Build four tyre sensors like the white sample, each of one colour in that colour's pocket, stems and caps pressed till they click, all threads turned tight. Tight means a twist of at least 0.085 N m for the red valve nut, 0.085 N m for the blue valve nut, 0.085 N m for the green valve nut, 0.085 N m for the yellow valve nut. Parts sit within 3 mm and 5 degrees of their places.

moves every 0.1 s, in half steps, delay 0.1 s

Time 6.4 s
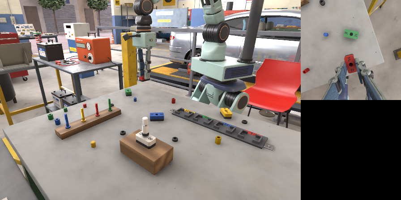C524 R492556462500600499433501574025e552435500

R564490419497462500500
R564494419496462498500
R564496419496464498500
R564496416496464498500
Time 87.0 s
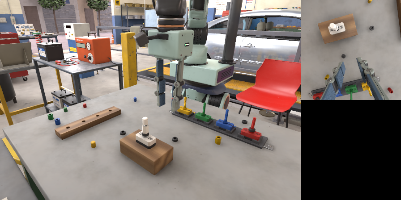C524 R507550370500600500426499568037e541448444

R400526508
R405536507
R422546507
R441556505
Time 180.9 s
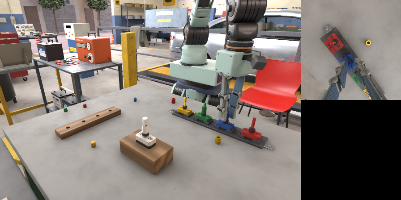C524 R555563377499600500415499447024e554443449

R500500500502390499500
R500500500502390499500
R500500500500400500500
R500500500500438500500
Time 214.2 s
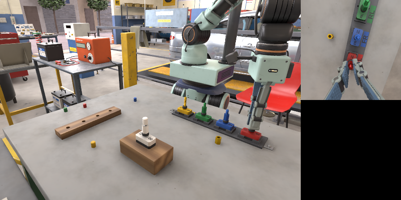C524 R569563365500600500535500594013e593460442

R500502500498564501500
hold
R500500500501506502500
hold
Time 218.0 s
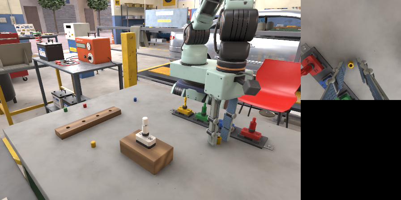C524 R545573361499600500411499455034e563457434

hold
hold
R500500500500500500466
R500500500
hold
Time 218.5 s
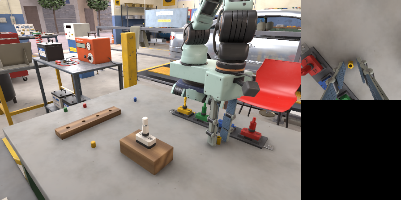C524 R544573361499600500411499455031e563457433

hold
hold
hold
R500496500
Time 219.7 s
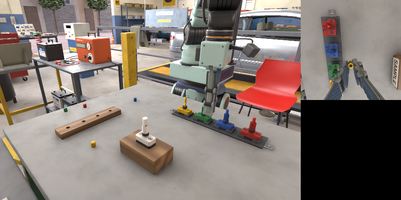C524 R539555375499600499458499409013e557444448

R466464584503404500500e473458576
R466468584503402500500e477464573
R468480577503402500500
R474494565503408500500
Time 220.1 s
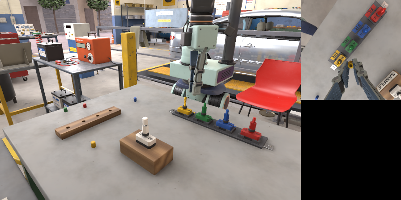C524 R532548391499600499521499402013e551434465

R481514545503428500500
R489530526502452499500
R494532512500476500500
R498524504
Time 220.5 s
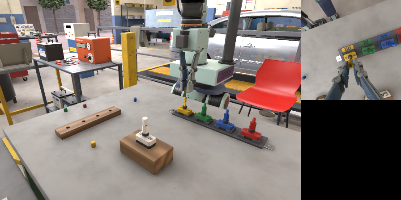C524 R528550401500600500569500427013e548431471

R500512500
hold
hold
hold
R500502500
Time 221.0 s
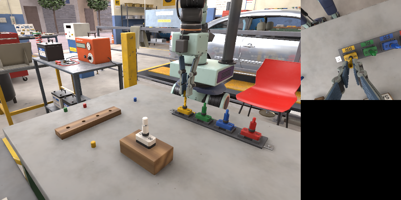C524 R528554402499600500571500429013e547432470

R500506500500498500500
R500512500
R500520500
R501532502
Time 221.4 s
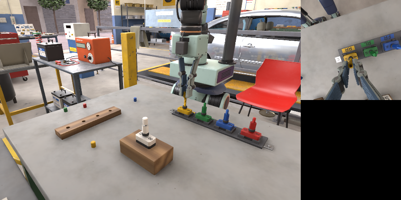C524 R528555402499600500571500430013e547432469

R500540503
R498530501
R500516500500508500500
R500506500500548500500
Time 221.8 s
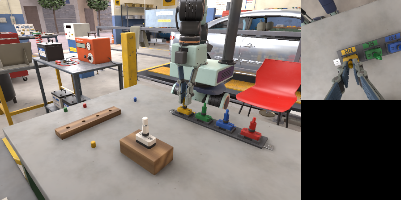C524 R527562402499600500571500430013e546434465

R500502500500592500500e521502494
R500502500500612500500
R500502500500616500500
R500502500500616500500
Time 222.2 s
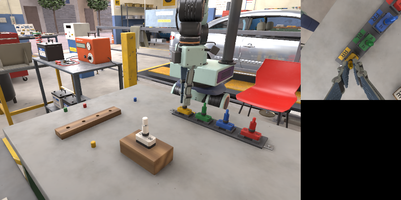C524 R528563402499600500511500401013e549434464

R500502500500614500500
R500502500500614500500e526504488
R500502500500616500500
R502502499501618502500
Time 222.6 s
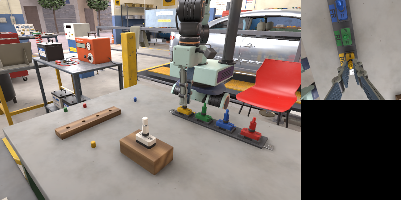C524 R528563402500600500440500420013e554434463

R500502500500616500500
R500502500500614500500
R500502500500614500500
R500502500500616500500e530510487
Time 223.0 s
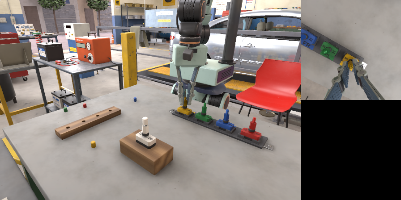C524 R528563402499600500400499506013e558435461

R500502500500616500500
R500502500500614500500
R500502500500616500500
R500502500500616500500e539516485
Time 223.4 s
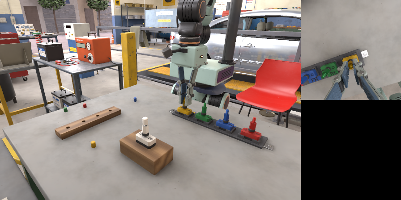C524 R528563402500600500440500580013e565437459

R500502500500616500500
R500502500500616500500
R500502500500614500500
R500502500500614500500e547526479
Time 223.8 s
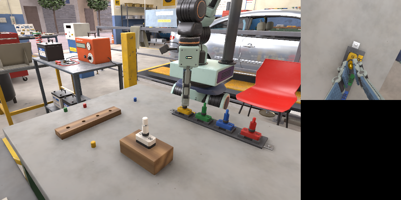C524 R528563402501600500524500597013e572440456

R500502500501614502500
R500502500501616502500
R500502500500608500500
R500502500500566500500
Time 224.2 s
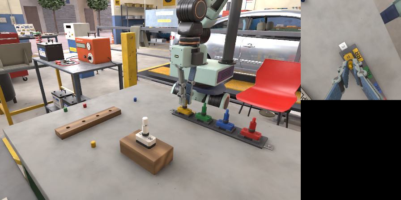C524 R528563402500600500589500545013e582446452

R500502500501524502500
hold
R500502500
R500502500500498500511
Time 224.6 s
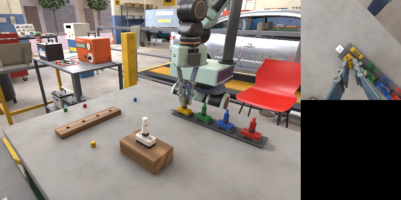C524 R528563402500600500597500526013e586448451

hold
hold
hold
R500500500500492500500
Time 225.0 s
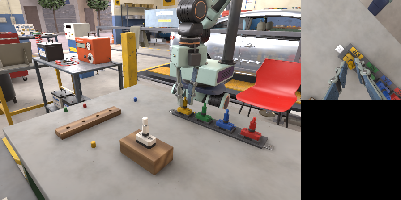C524 R528563402500600500596500527024e586448451

R500500500500452500500
R500500500500408500500e465476514
R500500500500388500500
R500498500500384500500
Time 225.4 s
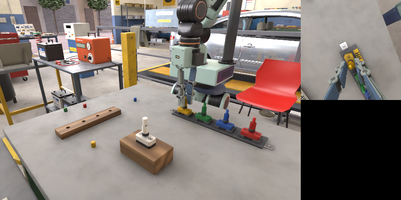C524 R528563402500600500581500558024e582445452

R500498500500386500500
R500498500500386500500e461482515
R500500500500384500500
R500500500500386500500
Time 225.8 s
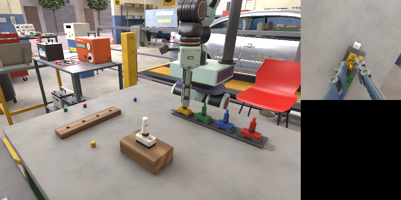C524 R528563402500600500495500600024e572440456

R500500500500388500500
R500500500500386500500
R500498500500386500500e473492508
R500498500502384499500
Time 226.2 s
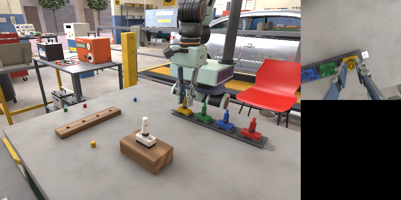C524 R528563402499600500428500570024e564437459

R500500500500384500500
R500500500500384500500
R500500500500386500500
R499500498500386500500
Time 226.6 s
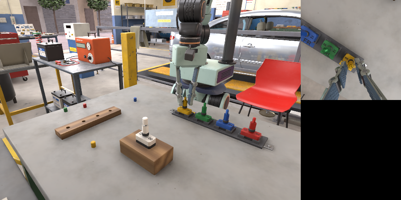C524 R528563402499600500401500489024e558435461

R500500500500386500500e482498506
R500500500500386500500
R501500502500386500500
R500498500500384500500
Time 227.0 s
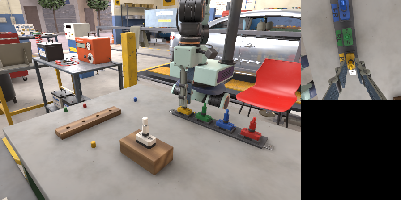C524 R528563402499600500444500417024e553434463

R500498500500386500500
R500500500500384500500e485500504
R500500500500386500500
R500500500500392500500
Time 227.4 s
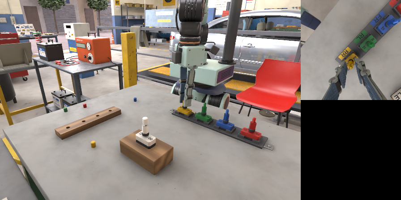C524 R528563402500600500538500408024e549434464

R500500500500434500500
R500500500500478500500
hold
R500500500500500500500
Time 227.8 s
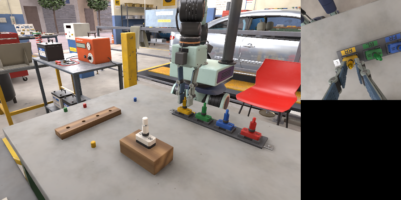C524 R528563402499600500572500430024e546434465

hold
R500500500500500500476
hold
hold
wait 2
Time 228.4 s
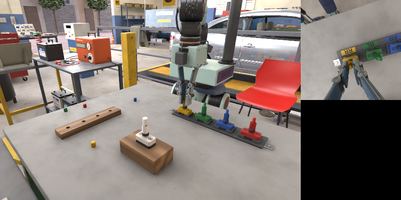C524 R528563402499600500572500430013e546434465

hold
R500500500500508500500
R500500500500550500500
R500502500500592500500
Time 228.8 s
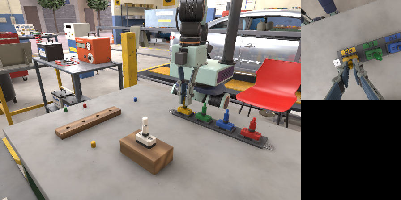C524 R528563402499600500571500430013e546434465

R500502500500610500500
R500502500500614500500e524502492
R500502500500616500500
R500502500500616500500
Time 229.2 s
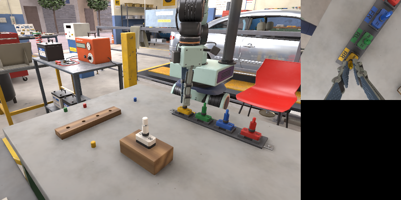C524 R528563402500600500501500400013e550434464

R500502500500616500500
R500502500500616500500
R500502500500614500500e527506489
R500502500500616500500
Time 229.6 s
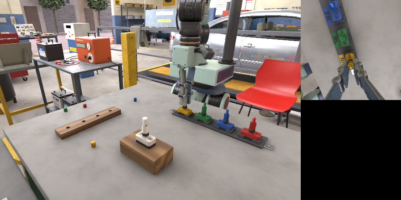C524 R528563402499600500424499436013e554434462

R500502500500616500500
R500502500500614500500
R499502498500614500500
R499502498500614500500e533510487
